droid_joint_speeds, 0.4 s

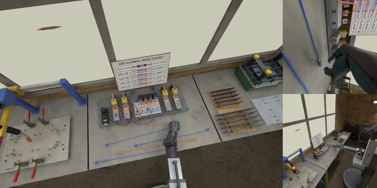R joints 9 81 93 -43 -35 -8, 735 -216 52, 9 -73 -67, 99 12 0, 6, tips 15 30 122, 16 65 122, 6 36 87, -8 32 78, -18 32 70. Torso joints 633. Base. Camera 493 103 1165, 47 -7 -88, -19 -98 -2

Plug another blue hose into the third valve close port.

[0.00, -0.04, 0.034, -0.13, -0.04, 0.18, 0.94, 0.000, 0.000, 0.000, 0.000, 0.000, 0.000, 0.000, 0.000, 0.000, 0.000, 0.000, 0.000, 0.000, 0.000, 0.000, 0.000, 0.000, 0.000, 0.000]
